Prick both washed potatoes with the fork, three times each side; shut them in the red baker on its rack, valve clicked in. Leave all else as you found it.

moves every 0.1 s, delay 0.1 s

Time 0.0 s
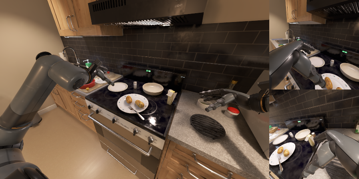C530 R585565335429563532541499591096t517487622i529606624m506607625r482607621e616592227 L465546364550564558549534420096t517513622i529394624m506393625r482393621e390581287

hold
R500498500 L500498500
R500493500e500494500 L500494500e500494500
R500487500e500487500 L500488500e500487499
R500482499e500482499 L500482499e500482500
R500477499e501479501 L500476499e500478502
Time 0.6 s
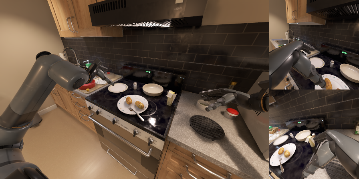C530 R585565335429563532541500591096t517487622i529606624m506607625r482607621e616592227 L465546364550564558549533420096t517513622i529394624m506393625r482393621e390582287

R500475500e501477502 L500475500e500476502
R500477500e501478501 L500477500e500477501
R500481500e500481500 L500480500e500481500
R500481500e500481500 L500481500e500482500
R500480500e500480500 L500480500e500481500
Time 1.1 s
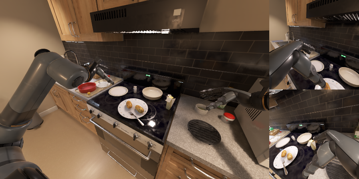C530 R585563335429563532540499591096t517487622i529606624m506607625r482607621e617592228 L465545364550564558549533420096t517513622i529394624m506393625r482393621e390581288

R500480500e500480500 L500480500e500480500
R500481500e500481499 L500481500e500481499
R500481500e500481499 L500481500e500481499
R500480499e500480500 L500479500e500480500
R500480499e500481500 L500480499e500480500
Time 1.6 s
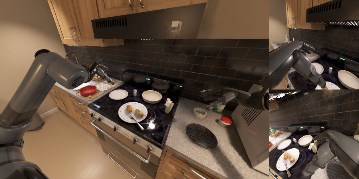C530 R585563335429563532540499591096t517487622i529606624m506607625r482607621e617592228 L465545364550564558549533420096t517513622i529394624m506393625r482393621e390581288

R500480500e500481500 L500481499e500481500
R500482500e500481500 L500482500e500482499
R500481500e500480499 L500481500e500481499
R500482500e499481499 L500482500e500482498
R500487500e499484498 L500486500e500485497
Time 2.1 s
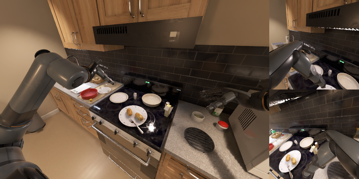C530 R585563335429563532540499591096t517487622i529606624m506607625r482607621e617592228 L465545364550564558549533420096t517513622i529394624m506393625r482393621e390581288

R499494500 L500493500e500492498
hold
R500499500 L500500500
hold
hold
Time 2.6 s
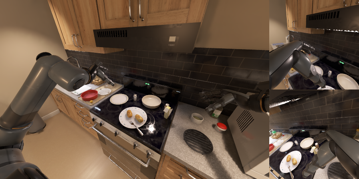C530 R585565335429563532541500591096t517487622i529606624m506607625r482607621e616592227 L465547364550564558549533420096t517513622i529394623m506393625r482393621e390581287

hold
B500500502
B500500507
B500500516
B500500525
R498500501 L498500500 B500500532
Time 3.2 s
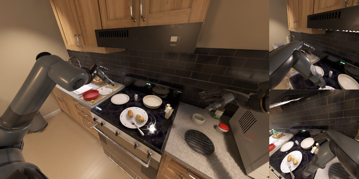C530 R585565335429563532541499591096t517487622i529606624m506607625r482607621e616592227 L465547364550564558549534420096t517513622i529394623m506393625r482393621e390581287

B500500538
B500500544
B500500550
L499500500 B500500556
R499499500 B500500562
